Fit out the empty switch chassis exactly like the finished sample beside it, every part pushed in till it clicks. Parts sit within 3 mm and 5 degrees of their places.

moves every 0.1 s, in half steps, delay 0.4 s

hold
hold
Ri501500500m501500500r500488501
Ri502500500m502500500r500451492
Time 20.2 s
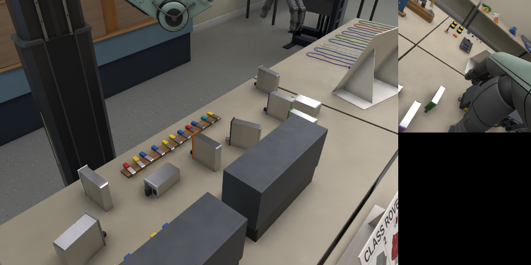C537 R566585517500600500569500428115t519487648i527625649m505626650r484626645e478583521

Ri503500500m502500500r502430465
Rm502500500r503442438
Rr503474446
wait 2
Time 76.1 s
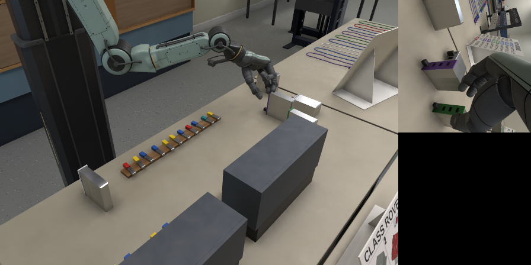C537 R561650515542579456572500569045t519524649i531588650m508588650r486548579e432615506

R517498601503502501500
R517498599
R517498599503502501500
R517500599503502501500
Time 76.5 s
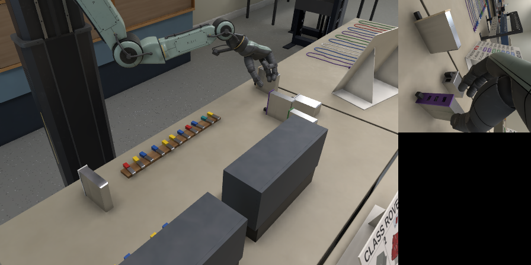C537 R565650537541580456573500568045t519524649i531588650m508588650r486548579e439612513

R519498598503502501500
R518500596
R515498589503502501500
R511498573
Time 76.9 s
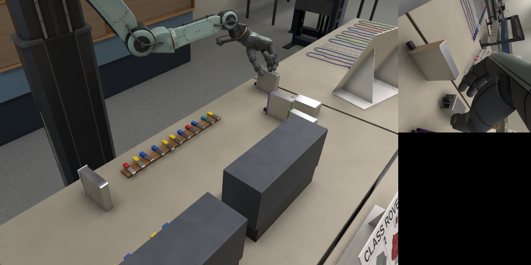C537 R569650559539581456575500566045t519524649i531588650m508588650r486548579e448606523

R507498543
hold
hold
hold
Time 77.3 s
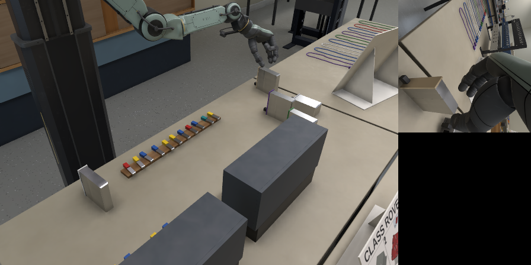C537 R572650579537582456576500565045t519524649i531588650m508588650r486548579e456597536

hold
hold
R499526498
R498550496500498500500
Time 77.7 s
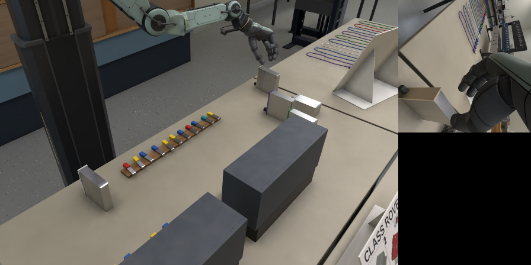C537 R573650582537582456576500565045t519524649i531588650m508588650r486548579e459594539

R498558496
R499554498
R500546500
R500534500
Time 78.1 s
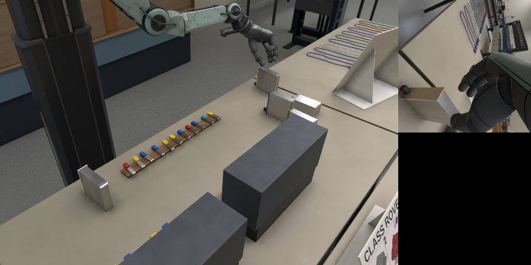C537 R573654582537582456576500565045t519524649i531588650m508588650r486548579e459594539

R500518500
hold
hold
hold
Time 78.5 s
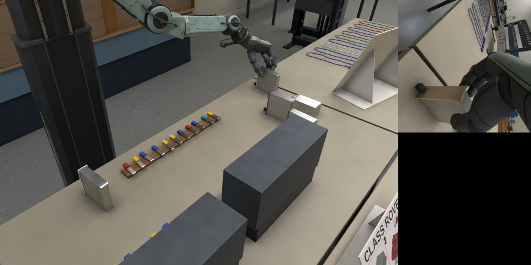C537 R573665582537582457576500565045t519524649i531588650m508588650r486548579e461592540

Rt500503500i500498500m500499500
Rt500506500i500495500m500495500
Rt500506500i500495500
Rt500505500i500495500m500495500
Rt500505500i500495500m500495500
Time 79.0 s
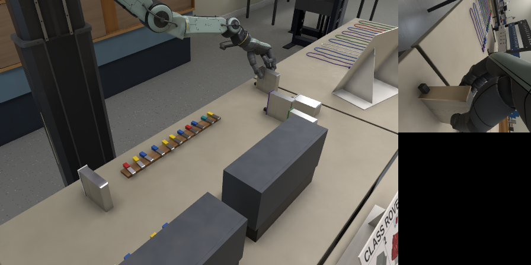C537 R573666582538582457575500566045t519524649i531588650m508588650r486548579e461591540

Rt500505500i500495500m500495500
Rt500505500i500495500m500495500
Rt500499500i500495500m500495500
Ri500499500m500495500
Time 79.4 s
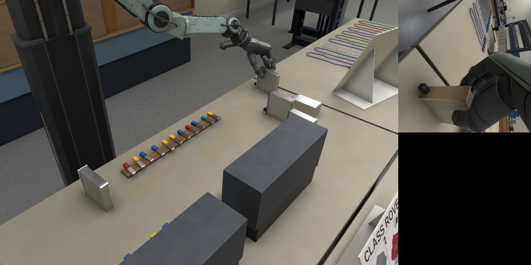C537 R573666582538582457575500566032t520531649i531582650m508583650r486548579e461591540

Rt500508498i499497499m500498499
Rt502522494i499493497m500495497r500500497
Rt503531490i498487496m500490495r500500496
R500496500t503531489i498485495m499487494
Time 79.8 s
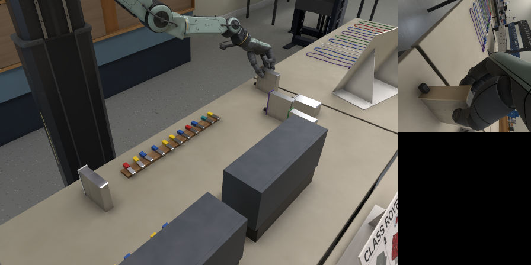C537 R573666582538582457575500566025t519532649i531576650m508577650r486548579e461591540

R500478500r500500497
R498454496r500500497
R494436485r500500497
R489428474r500501497
